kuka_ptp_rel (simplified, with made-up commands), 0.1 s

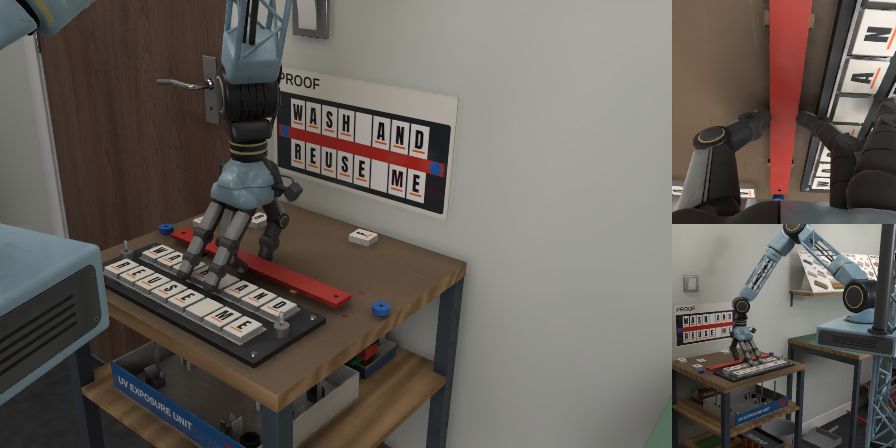R joints 23 51 32 112 -51 32 -120, 667 18 27, 0 -1 -100, -96 28 -1, 33, tips 0 -30 175, 30 119 162, 0 26 177, -30 121 161. Torso joints 553. Base. Camera -215 -483 524, 85 34 -40, 38 -92 2

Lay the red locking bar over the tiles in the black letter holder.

PTP_REL {A1 0.21, A2 -0.33, A3 0.29, A4 0.12, A5 0.23, A6 0.24, A7 -0.18}
GRIP(17.2)
SET_thumb({thumb_x 0.0, thumb_y 1.3, thumb_z 0.4})
SET_index({index_x 0.0, index_y -2.9, index_z 2.5})
SET_ring({ring_x 0.0, ring_y -1.6, ring_z 1.3})
